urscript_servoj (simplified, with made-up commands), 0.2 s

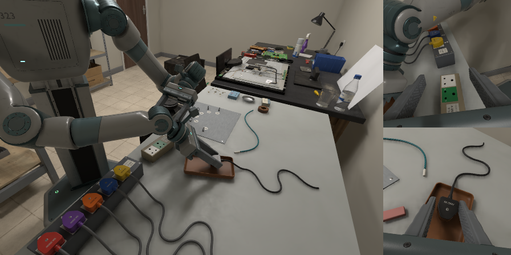R joints 54 -19 -75 61 -141 46 9, 590 432 43, 31 69 -66, 92 -38 3, 47. L joints -14 36 28 131 -86 85 -46, 407 300 126, 37 -77 -53, -90 -43 0, 89. Torso joints 718. Camera 963 67 526, -69 46 -57, 51 85 6
right: servoj([0.9446, -0.3386, -1.3132, 1.0696, -2.4657, 0.8029, 0.1625])
right: rq_move(162)
left: servoj([-0.2509, 0.6289, 0.4893, 2.2804, -1.5041, 1.4804, -0.7969])
left: rq_move(77)
set_torso([0.718])

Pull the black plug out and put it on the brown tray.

right: servoj([0.9488, -0.3367, -1.3106, 1.0799, -2.4652, 0.8133, 0.1677])
right: rq_move(157)
